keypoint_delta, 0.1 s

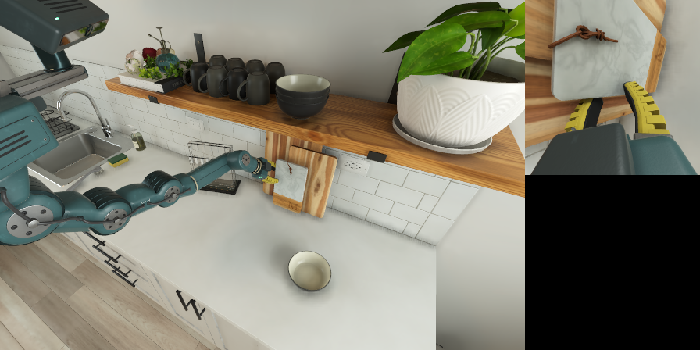R 49 673 829, 61 66 44, -2 56 -83, 40. Base. Camera 843, -1 63 78, 100 1 0

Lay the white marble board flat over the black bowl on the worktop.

R501493493505513482498504488 B500500500
